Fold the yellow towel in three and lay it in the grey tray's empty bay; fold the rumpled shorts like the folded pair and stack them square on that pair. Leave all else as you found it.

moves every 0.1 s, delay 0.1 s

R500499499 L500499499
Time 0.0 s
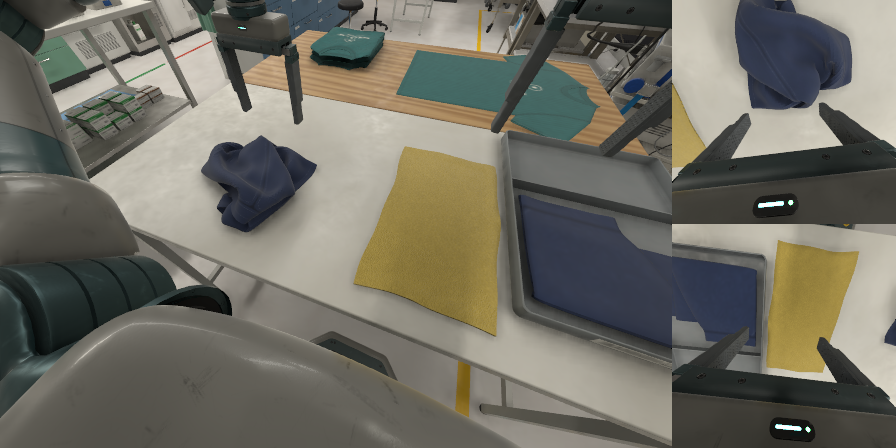C555 R577550321500600500408500539128e635496261 L464571377500600500408500539128e388518341 E523554

E490499
E466498
E433496
E401495
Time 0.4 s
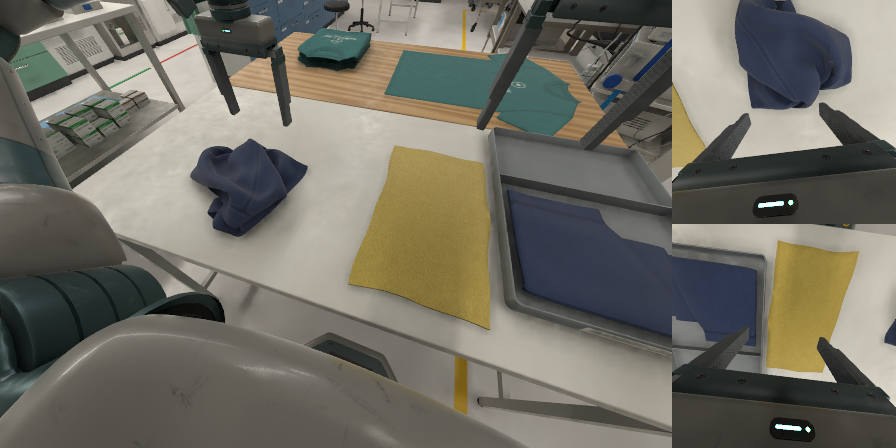C554 R565550330500600500404500528128e631496277 L446571371500600500404500528128e376518327 E516554

E379493
E372493
E380493
E405495
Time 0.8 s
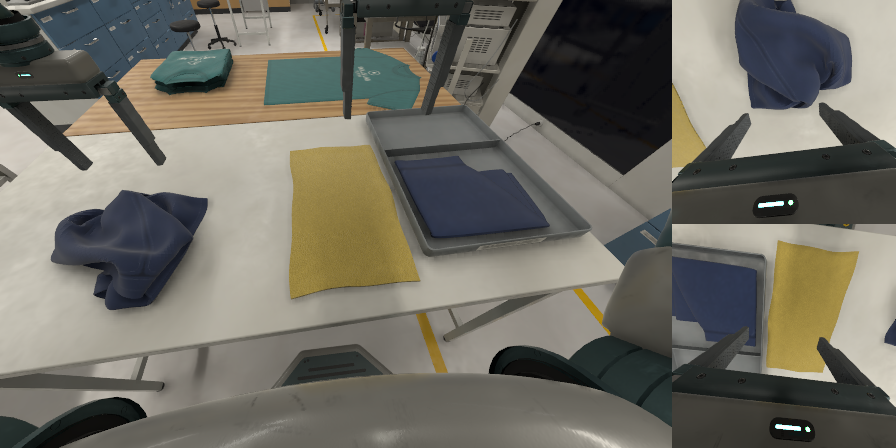C553 R515550348500600500402500482128e597497330 L390572332500600500402500482128e346518260 E490552

E440497
hold
hold
hold
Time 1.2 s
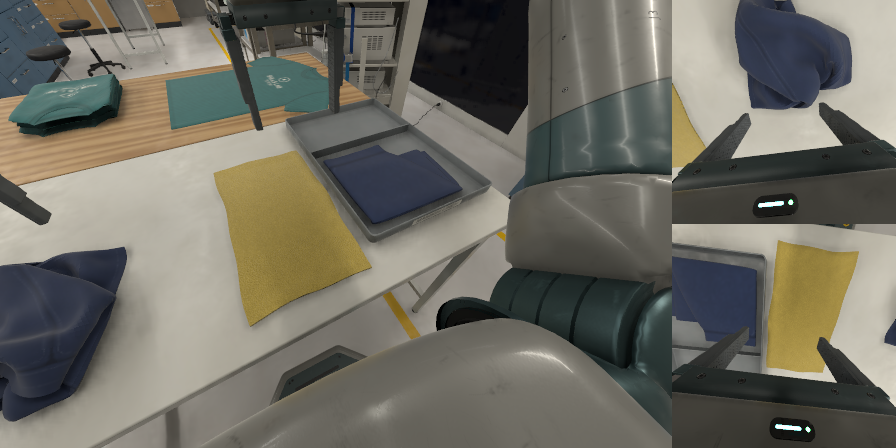C552 R483551347500600500410500457128e567497352 L367572299500600500410500456128e344519218 E474552

hold
hold
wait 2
B494493500
B485482500
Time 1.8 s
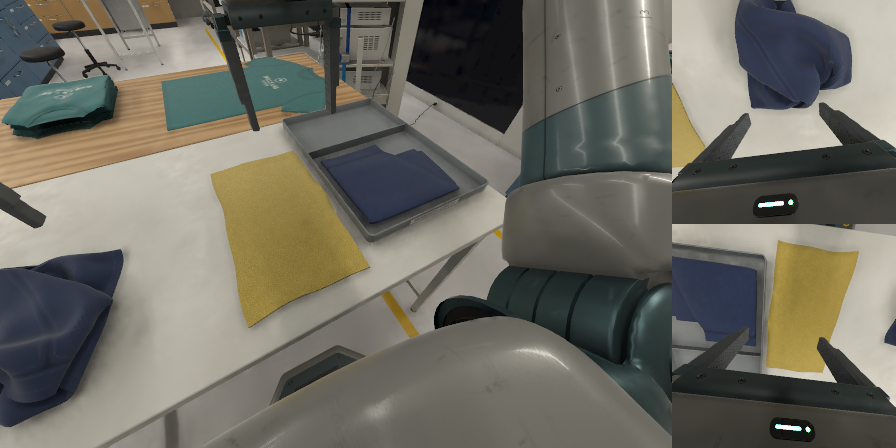C552 R483551347500600500410500456128e567497352 L367572298501600500410500456128e344519217 E474552

B476472500
R508498498 B472468500
L504497499 B476472500
B486483500
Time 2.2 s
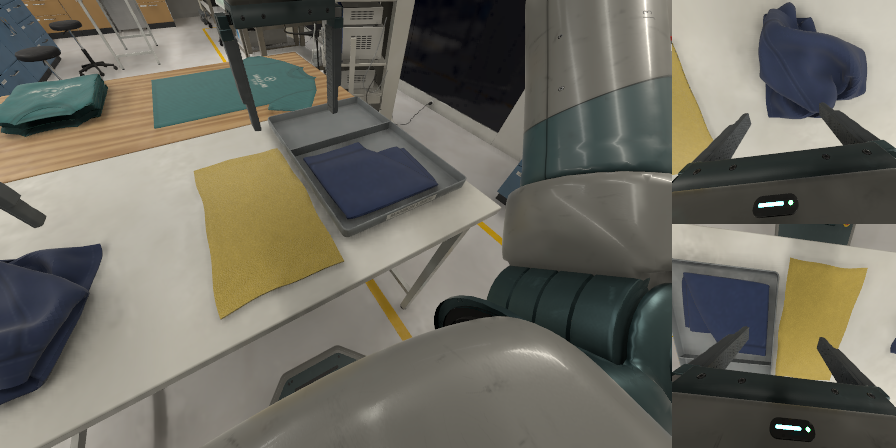C552 R483550347500600500410500456128e566497352 L367571298500600500410500456128e343518218 E474552

hold
hold
hold
hold
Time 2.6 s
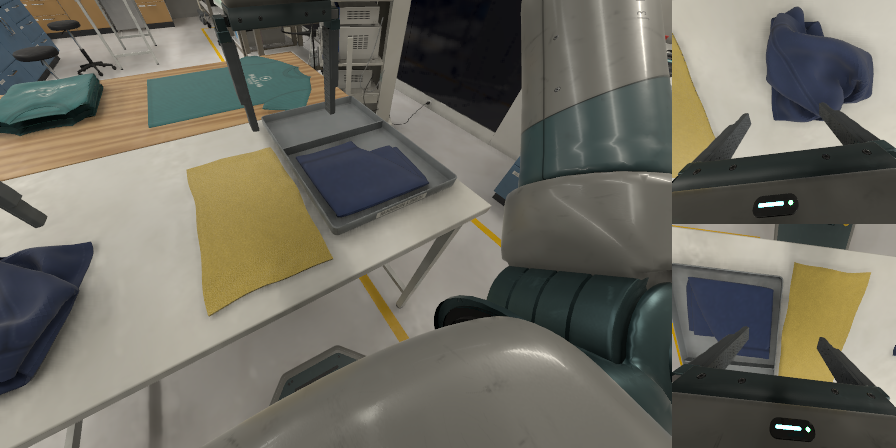C552 R483551347501600499410500456128e567497352 L367573298501600500410500456128e345519217 E474552

hold
hold
hold
hold
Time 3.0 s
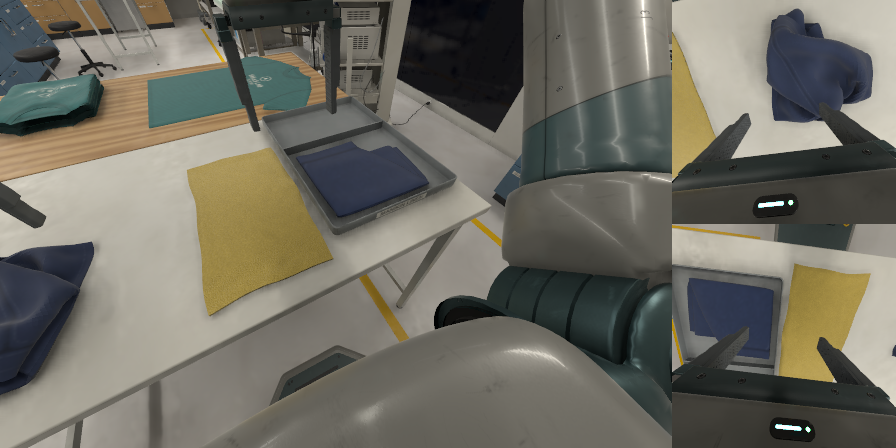C552 R483551347500600500410500456128e566497352 L367572298500600500410500456128e344519217 E474552

hold
hold
hold
hold
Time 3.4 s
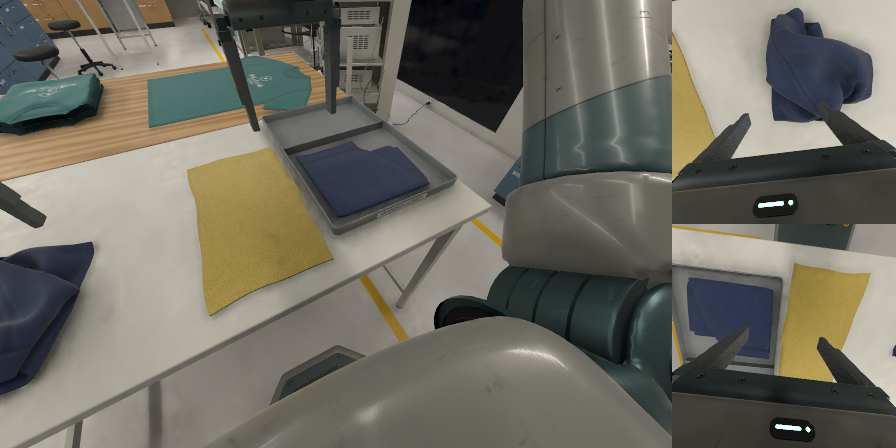C552 R483551347500600500410500456128e567497352 L367572298500600500410500456128e344519217 E474552

R501500500 L501500500
Re499498503 Le499497502
hold
Re500494504 Le498492501
Re500493505 Le498491501
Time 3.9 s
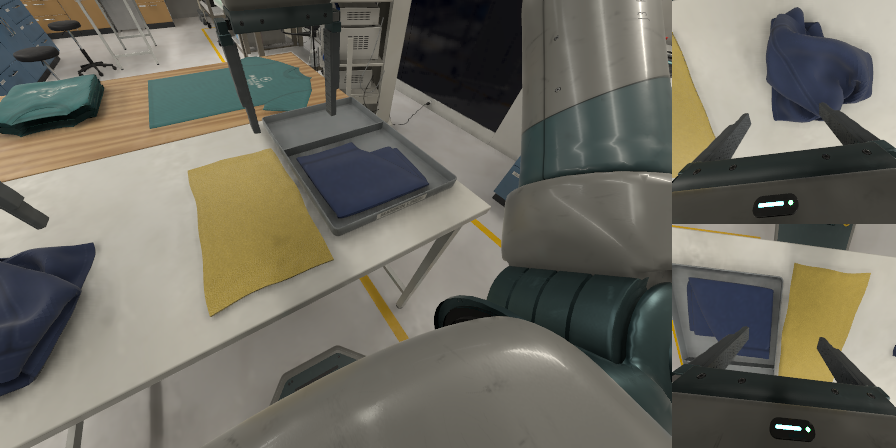C552 R483552347500600500410500456128e567498352 L367574298500600500410500456128e344519217 E474552

R501500499e500490506 Le498488501
Re500489506 Le497488501
Re500488506 Le497487501
Re500488507 Le497486501
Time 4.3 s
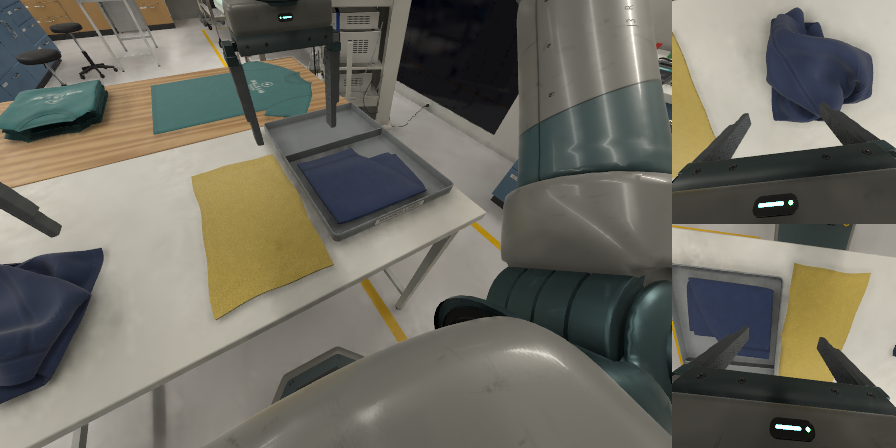C552 R483559347500600500410500456128e567500354 L367581298500600500410500456128e343521217 E474552

Re500488507 Le497485501
Re499488507 Le497485502
Re499488507 Le497485502
Re499487507 L501499499e497484502
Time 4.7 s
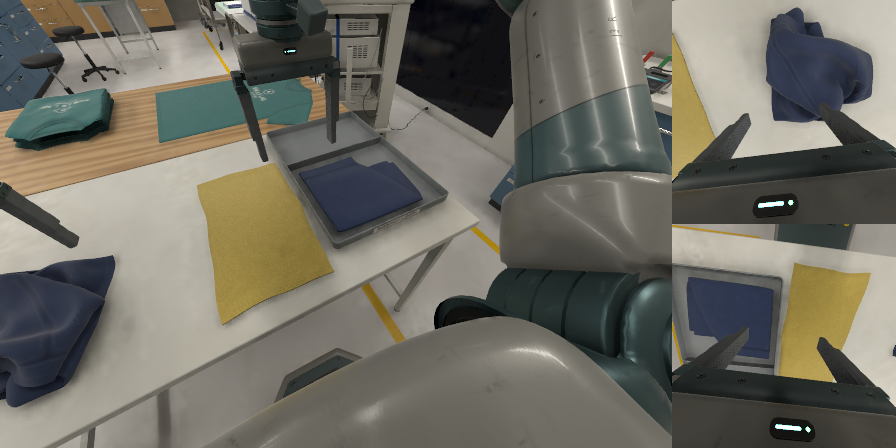C552 R483568347500600500410500456128e567504356 L367589298500600500410500456128e342525217 E474552

Re499486507 Le498483502
Re499486507 Le498483502
Re498486506 Le498483503
Re498488506 Le498484503
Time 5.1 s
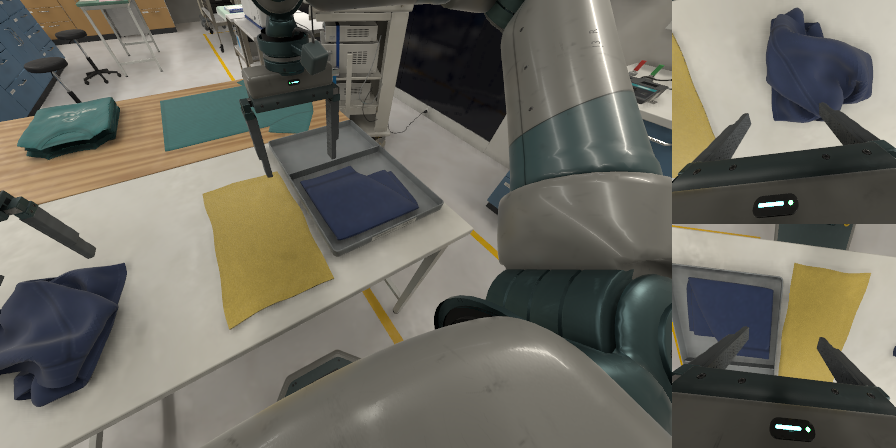C552 R483576347500600500410500456128e567508358 L367598298500600500410500456128e342529217 E474552

Re498490505 Le499486503
Re498491505 Le499488503
R501498499e498493504 L501498499e499490503
Re498494504 Le499491503
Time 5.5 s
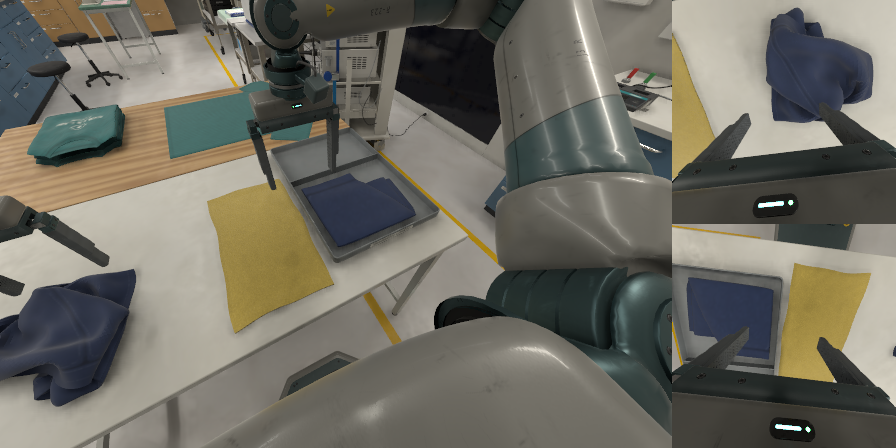C552 R483585347500600500410500456128e567512360 L367606298500600500410500456128e341531217 E474552

L501498499
hold
R502499500
hold
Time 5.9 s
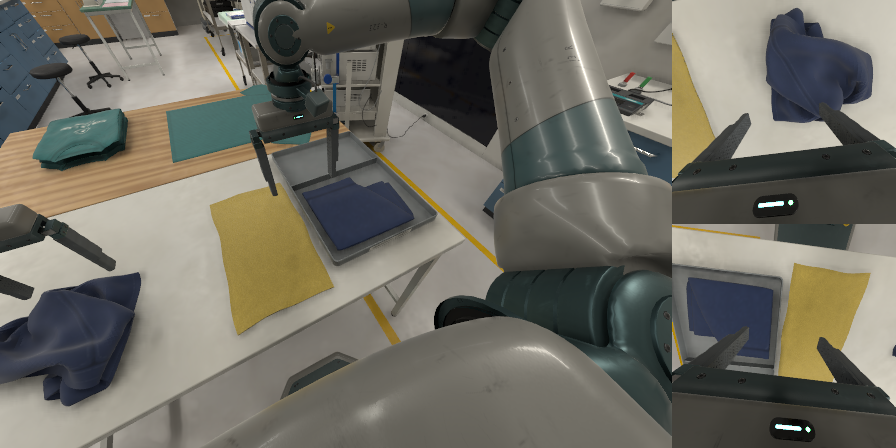C552 R483588347500600500410500456128e567514360 L367609298500600500410500456128e341533217 E474552

hold
hold
E503500
E521502
E550505
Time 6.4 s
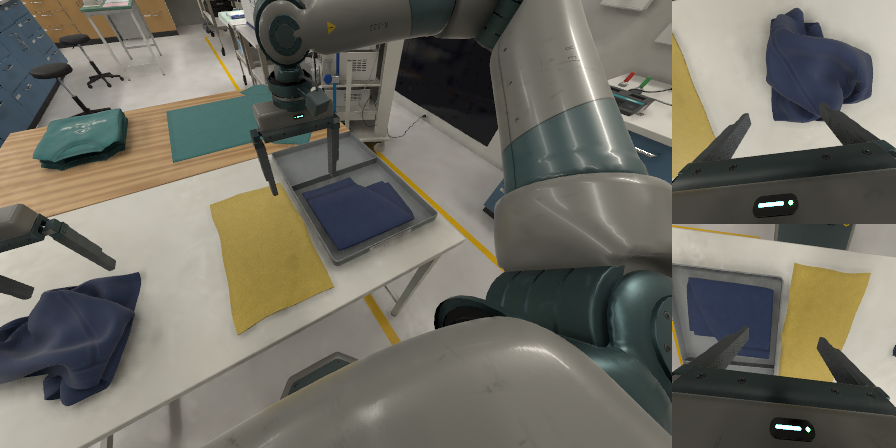C552 R484588347500600500410500457128e568514360 L367609299500600500410500457128e341533219 E475552

E578508
E590510
E579509
E551506
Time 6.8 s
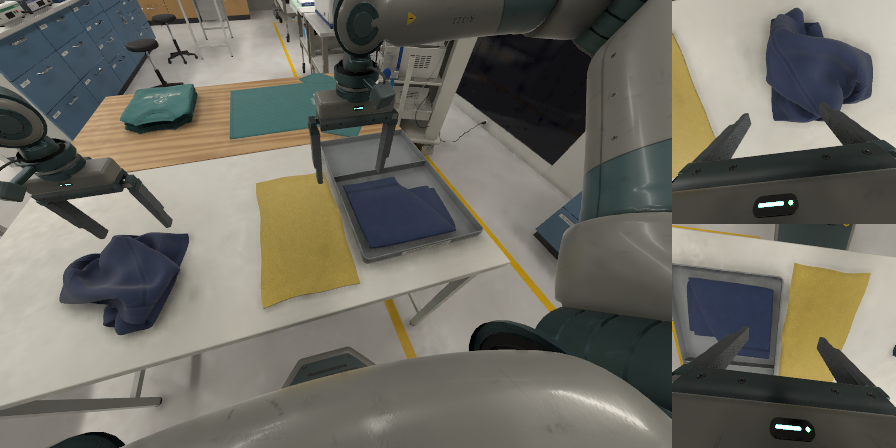C553 R515587348500600500402500482128e599513338 L390609332500600500402500482128e343532261 E490553

hold
hold
hold
hold
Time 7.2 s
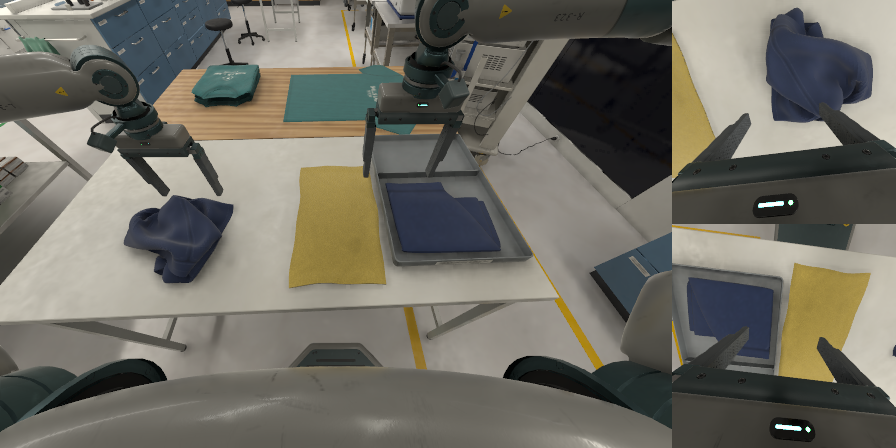C555 R535587344500600500400500500128e616513320 L409608350500600500400500499128e351532289 E500554

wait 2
R500501502500502500500 L504499502500498500500
R500503506500505500494 L508501505500495500494
R499507512500509500500 L514502511500491500500
R499511518500513501493 L520504516500488500493
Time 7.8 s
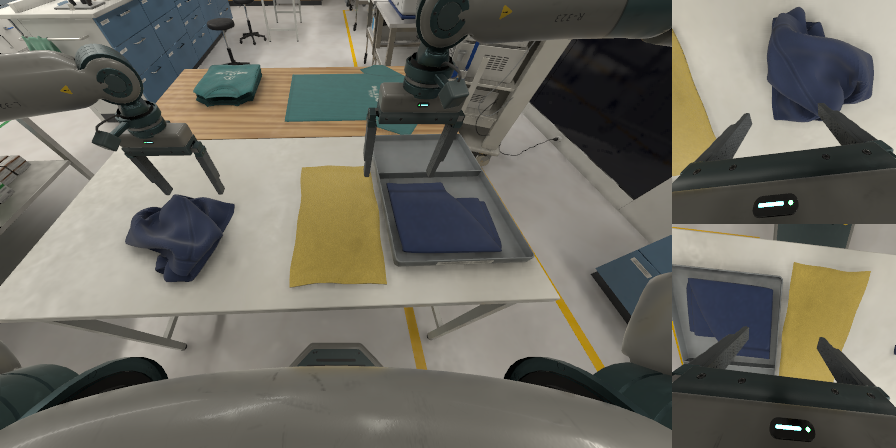C555 R535587345500600500400500502123e616513320 L410608351500600500400500497122e351532290 E500554

R498515525500517501500e491507510 L526506522500483500500
R497518531500521501493e488508512 L532508527499479499493
R496520534500523501500e485509513 L535508530500477499500
R496521535500524501493 L536509531500476499494
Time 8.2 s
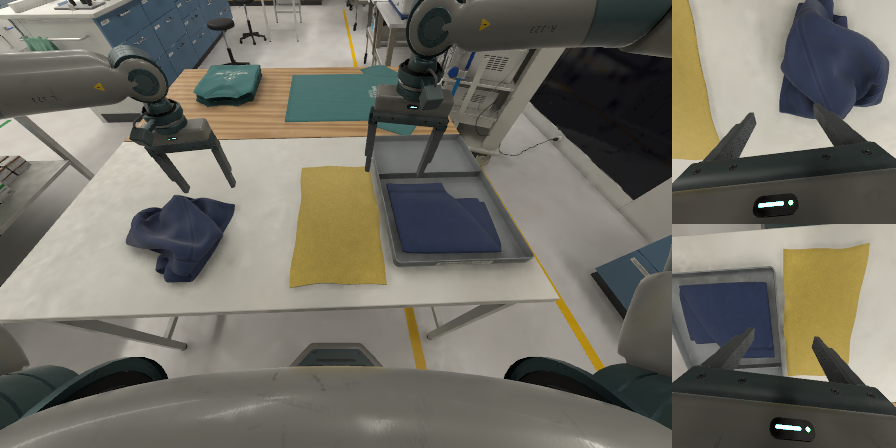C555 R534594354499600499403500524109e612517324 L419612360501600499403501476108e360531303 E500554

R496520535500524501500 L536509532500476500500
R496520535500524501493 L536508532500476499493
R496521535500525500500 L536509532500476499500e538501535
R496521536500525500494 L536509532500475499493
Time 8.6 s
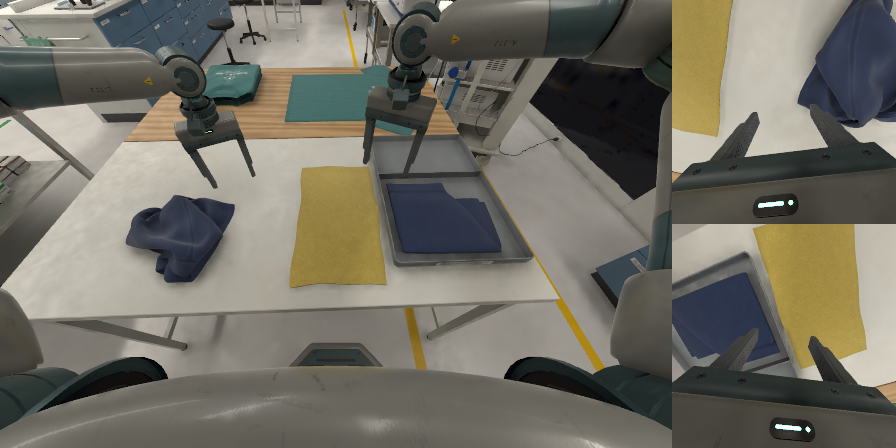C555 R532601366498600498414499550095e607521328 L431615371502600498414501449095e372531314 E500554

R495520536501524501500 L536509532500475500500
R496520536501524501493 L536508532500476500493
R496521535501524501500 L537508532500476499500
R496520535500524501493 L537509531500476499494
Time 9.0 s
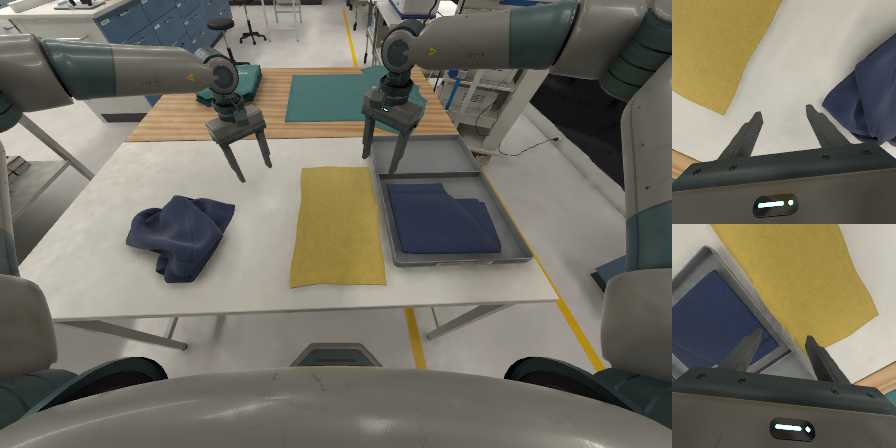C555 R531608379497600498432499573082e600526332 L443619382502600498432500426081e385533325 E500554

R496521535500524501500 L536509531501476499500
R495520536500525500493e472517513 L536509531501476500493
R495521536500525500500e471518512 L536508532500476500500
R495520536501524500494e469518512 L536508532500476499493
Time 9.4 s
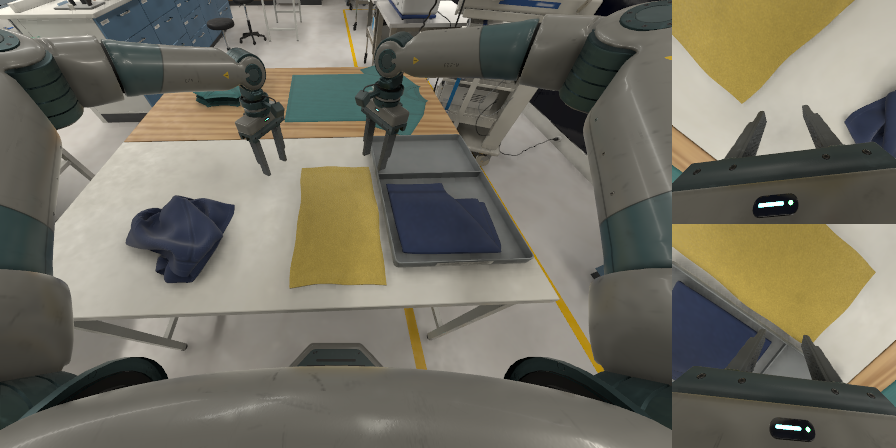C555 R529615390496600498452500588068e595531335 L454622392504600498453500412068e396535331 E500554

R496521535501524501500e469522513 L535509532500476499500
R496519535501524501495e469523511 L535509531501476499496
R496517530500522501500e469523510 L531508527501478500500
R497514526501518500500e471519508 L527506523501482500500
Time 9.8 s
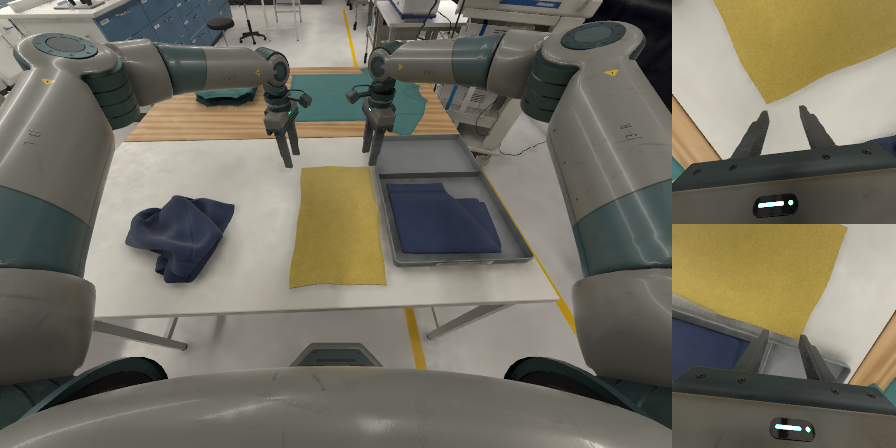C555 R527623404495600499483500599057e582538340 L467625404505600499483499401057e416540338 E500554

R498511519501513500500 L519504517500487500500
R498507513501509500500 L514502511500491500500
R499504506 L507501506501495500500
L503499502501497500497
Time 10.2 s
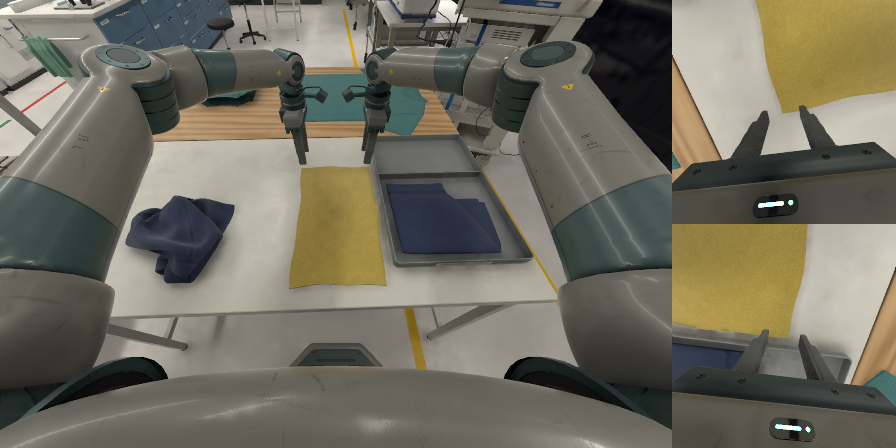C555 R526627410495600500498500600057e577542341 L473627410505600499498499400057e424543340 E500554

L501499499501499500497
hold
hold
hold
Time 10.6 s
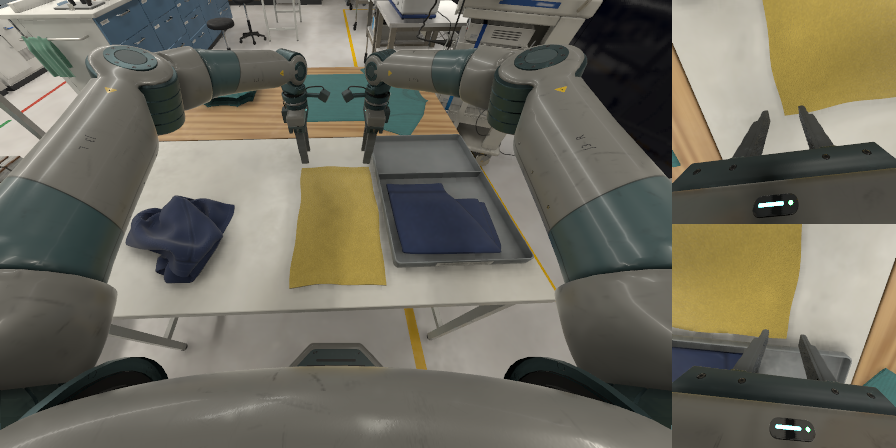C555 R526627411495600500499500600057e576542341 L474627411505600500500500400054e425543340 E500554

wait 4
R500497498 L499498498
R500497497
hold
L500498498
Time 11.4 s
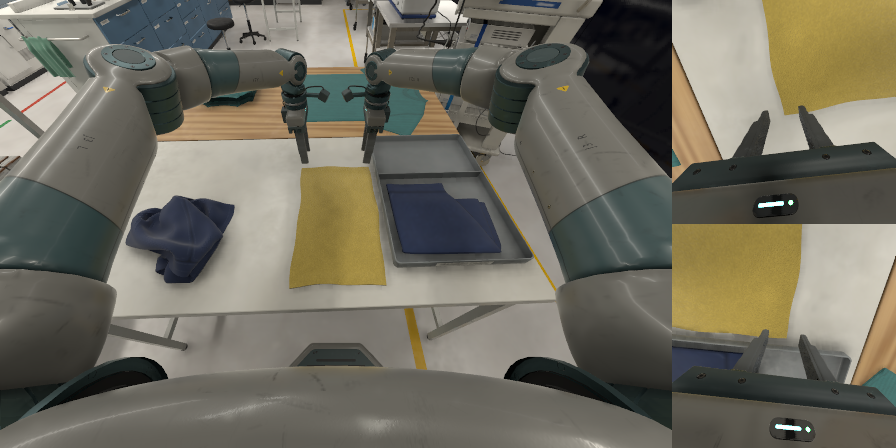C555 R526627411495600500499500600057e577542341 L474627411505600500500500400054e425543340 E500554

hold
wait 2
R500503497500501500497 L500502497
R500507495500501500496 L499507494
R499514491 L498514491
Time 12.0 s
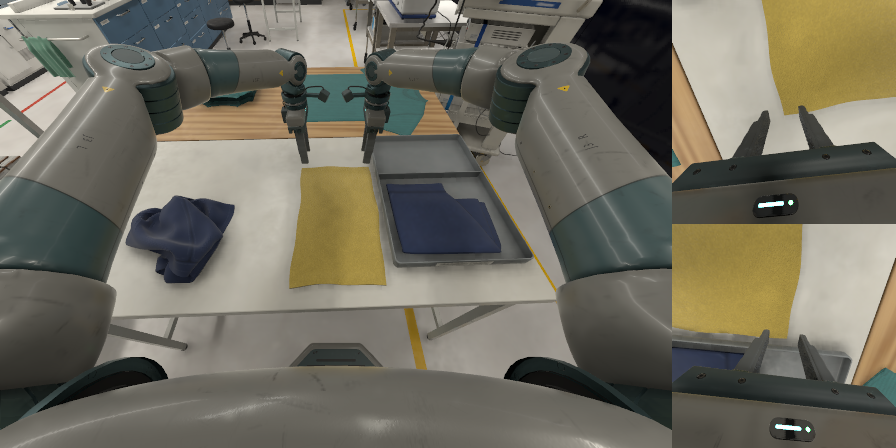C555 R526628410495600500500500600053e577542341 L474628410505600500500500400054e424543340 E500554

R499519489 L498520488500500499497
R499523487 L497523486
R499523486 L497524485500500499497
R499519488 L498519488
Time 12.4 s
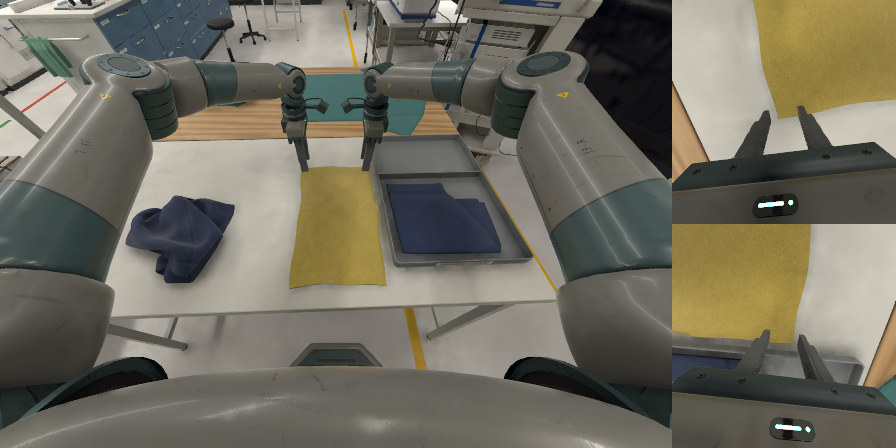C555 R526635407495600500500500600053e580545341 L473635406505600500500500400050e420546340 E500554

R499514491500500500497 L499514491
L499507494
R500503497 L500503496
hold
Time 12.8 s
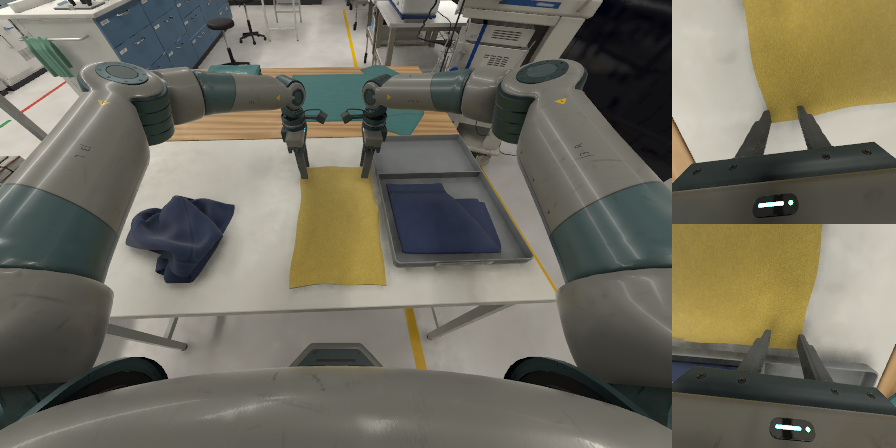C555 R525639405495600500500500600050e581547341 L473639404506600500500500400050e418547339 E500554

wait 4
R500500499 L500500499
R500501499 L500501499
R500502498 L500502499
R500503498 L500502499
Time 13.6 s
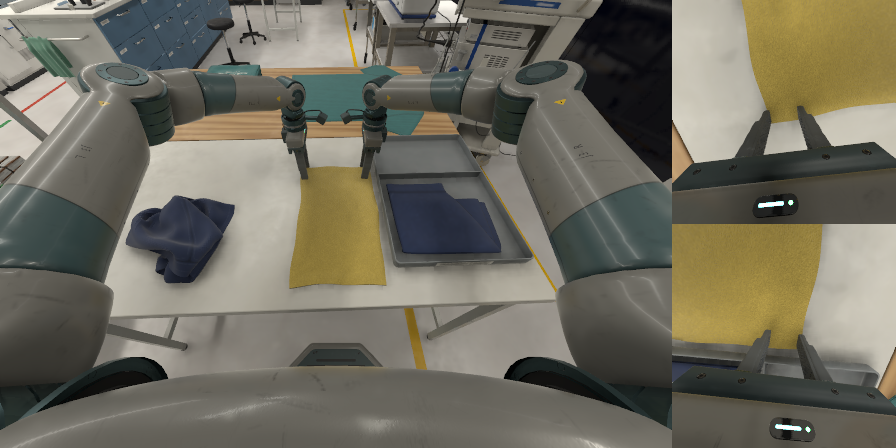C555 R526640405495600500500500600050e580547341 L473640404506600500500500400050e418548340 E500554

R500503498 L500503499
R500504499 L500503499
R500503499 L500503498
R500504499 L500503499
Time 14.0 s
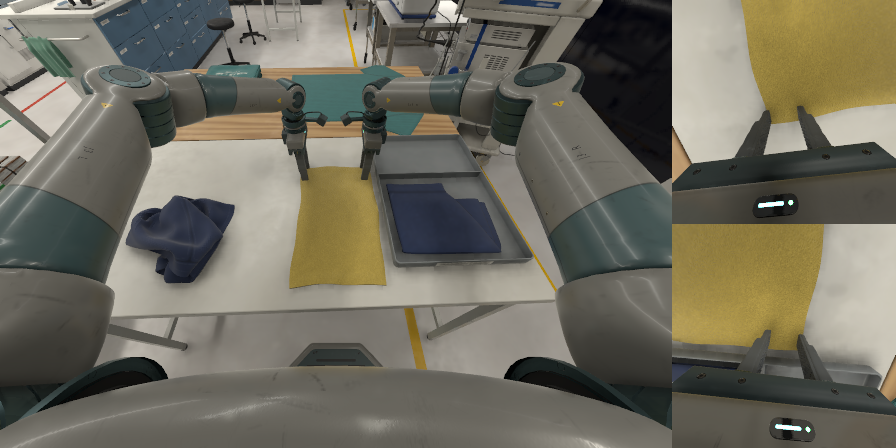C555 R526641405495600500500500600050e580548341 L473641404506600500500500400050e419549340 E500554

hold
hold
hold
L500502499
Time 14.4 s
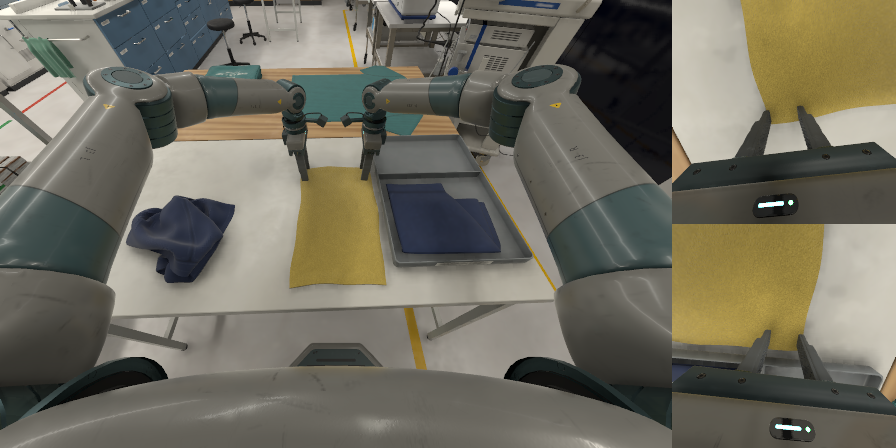C555 R526641405495600500500500600050e580549341 L473641405506600500500500400050e419549340 E500554

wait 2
R500502499501500500490 L500502499500500500490
R500502499501500500490 L500503499500500500490
R500502499500500500495
R500502499500500500504 L500502499500500500504
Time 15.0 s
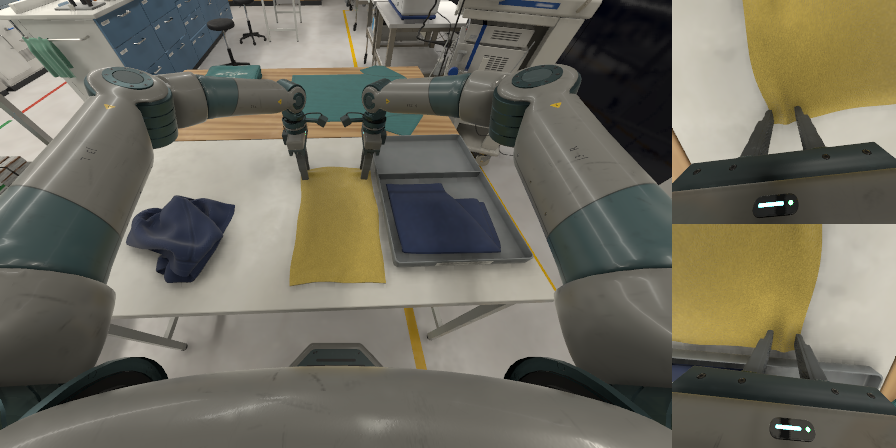C555 R525641405495600500500500600040e580548341 L473641405506600500500500400040e419549340 E500554

R500503499500500500493 L500502499500500500497
R500502499500500500490
R500502499
R500502499500500500504 L500503499
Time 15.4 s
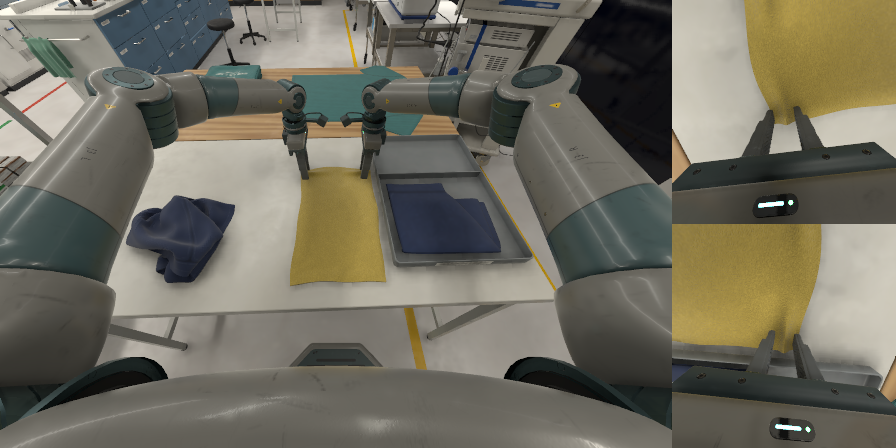C555 R525641405495600500500500600034e580549341 L473641405506600500500500400037e419549340 E500554

R500502499500500500496 L500503499500500500490
R500503499500500500490 L500503499500500500490
L499503499500500500504
R500502499501499500504
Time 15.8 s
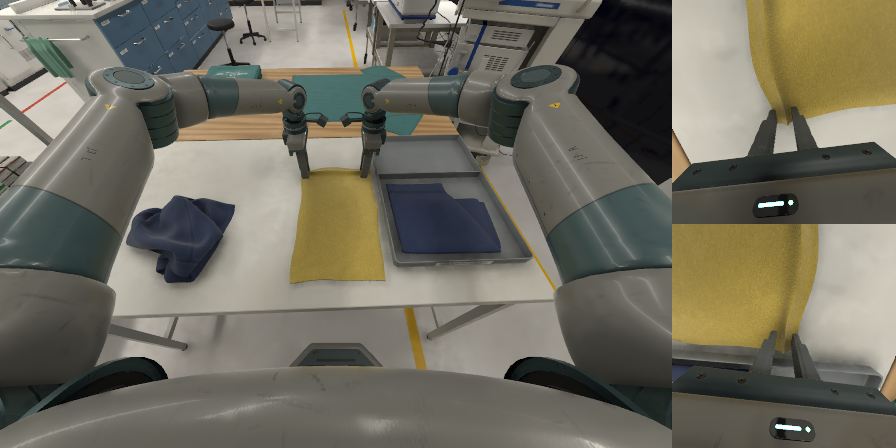C555 R525641405495600500500500600028e580549341 L473641405506600500500500400031e419549340 E500554

R500502499501499500496 L499502499500500500490
L499503499500500500490
R500502499500500500500
L499503499501500500504
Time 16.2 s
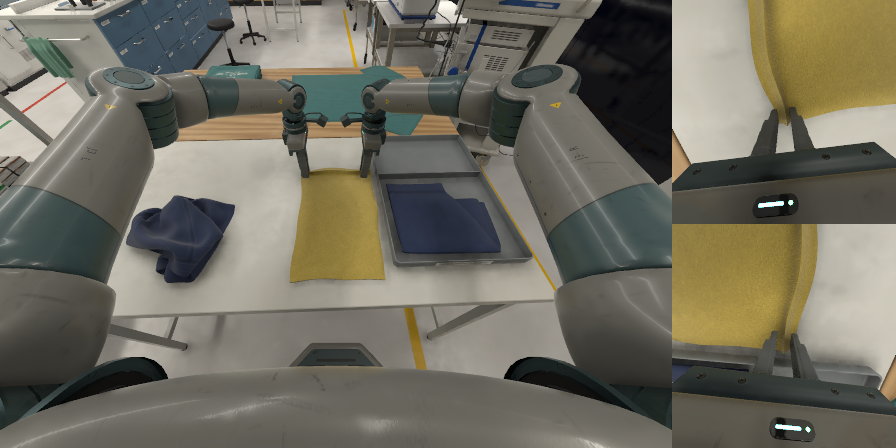C555 R525641405495600500500500600024e580549341 L473641405506600500500500400021e419549340 E500554

R500503499500500500492 L499502499500500500496
hold
R500502499 L500503499500500500500
L500503499
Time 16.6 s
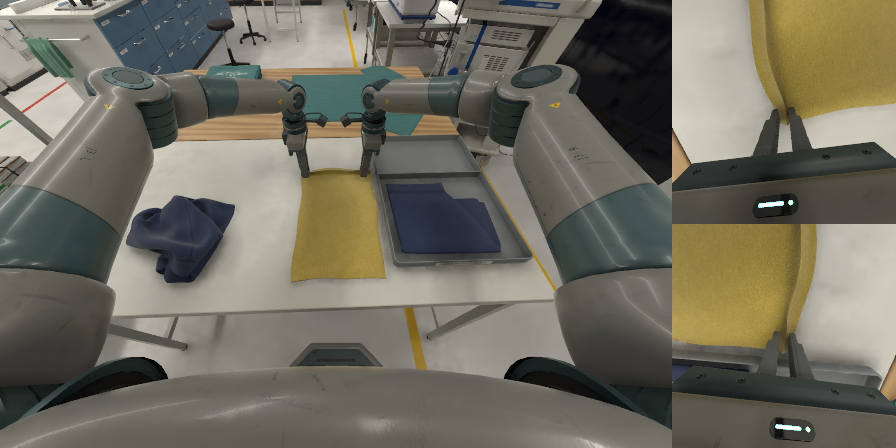C555 R525641405495600500500500600016e580549341 L473641405506600500500500400018e419549340 E500554

R500502499500500500494 L500502499500500500492
hold
R500503499
hold
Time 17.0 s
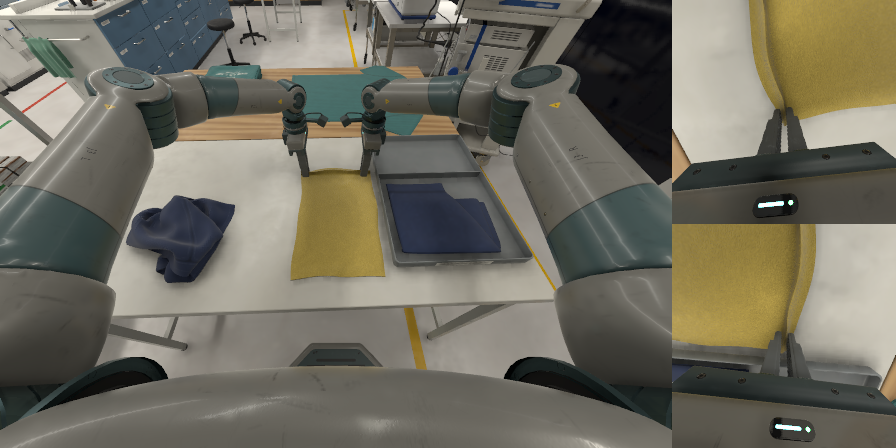C555 R525641405495600500500500600011e580549341 L473641405506600500500500400010e419549340 E500554

R500502499500500500496 L499503499501500500497
hold
R500503498 L499502499
R500499499 L500499499
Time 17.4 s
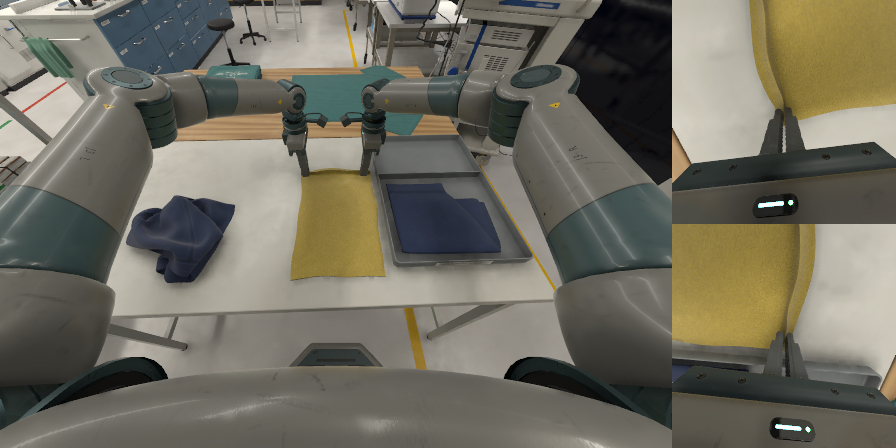C555 R525641405495600500500500600006e580549341 L473641404506600500500500400006e419549340 E500554

hold
hold
R500500499500500500505 L500500499500500500505
hold
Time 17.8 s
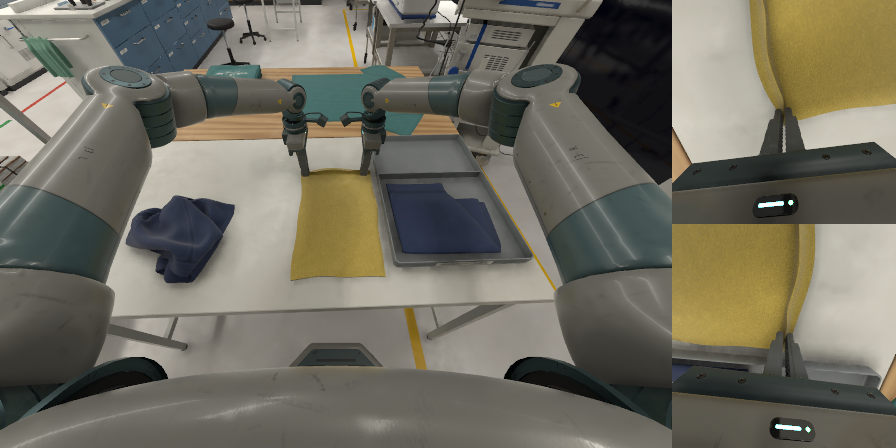C555 R525641405495600500500500600011e580548341 L473641404506600500500500400010e419549340 E500554

R500500499500500500496 L500500499500500500497
hold
hold
hold
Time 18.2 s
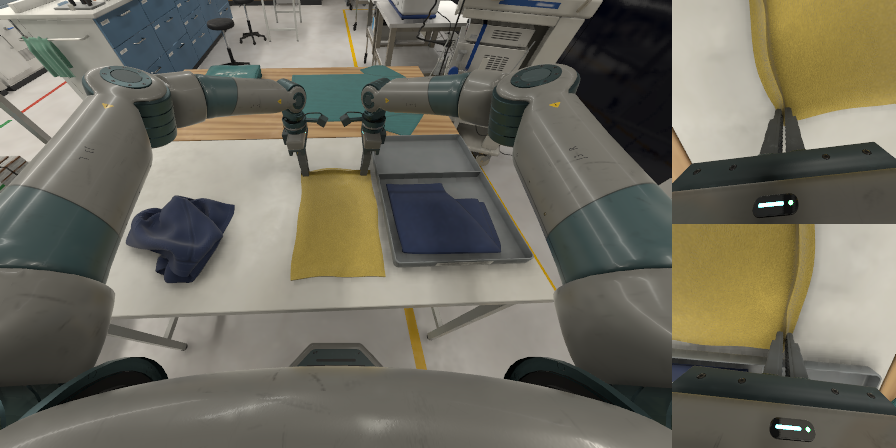C555 R525641405495600500500500600006e580548341 L473641404506600500500500400006e419549340 E500554

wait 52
R500497498501500500500 L500497498501500500500
R500493497502500500500 L500493497502500500500
R500487495504500500500 L500487496504500500500
R500481493506500500500 L500481494505500500500
R501475489508500500500 L500475490507500500500
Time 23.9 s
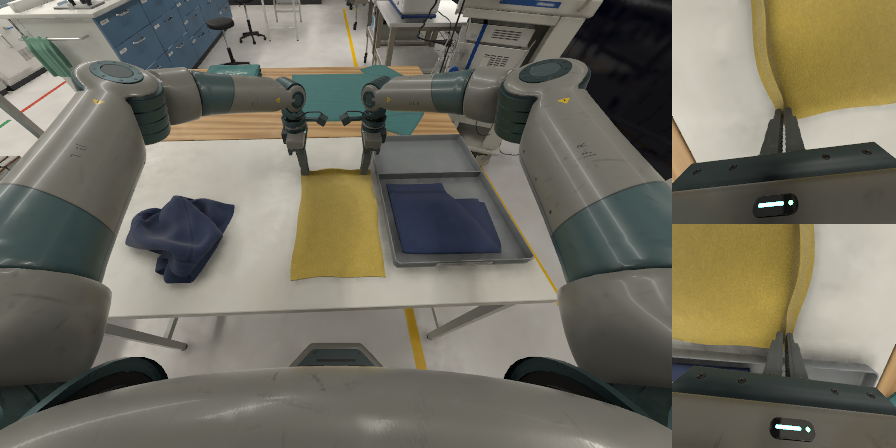C555 R525638404495600504500496600006e583545340 L473638403505600504500504400006e416545339 E500554

R501471486509500501500 L499472487509499500500
R500472483510500501500 L500472484510499500500
R500474480510500501500 L500474481510499500500
R501477476510500500500 L501477477510500500500
